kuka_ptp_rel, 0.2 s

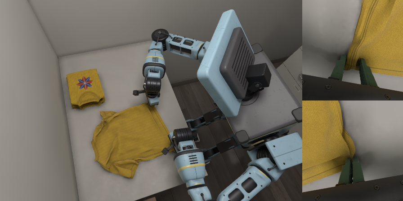R joints 98 53 -75 125 76 -96 68, 418 -225 15, -1 -1 -100, 2 -100 1, 4. L joints 116 25 -96 122 80 -85 104, 375 57 15, 1 0 -100, 11 -99 0, 30. Torso joints 337. Base. Camera 646 233 1053, -21 -40 -89, -95 30 8

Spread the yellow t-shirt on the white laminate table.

R: PTP_REL {A1 0.04, A2 -0.11, A3 -0.01, A4 0.05, A5 -0.01, A6 -0.10, A7 0.15}
R: GRIP(0.0)
L: PTP_REL {A1 -0.24, A2 -1.36, A3 0.15, A4 -0.91, A5 -0.08, A6 -0.12, A7 0.45}
L: GRIP(0.0)
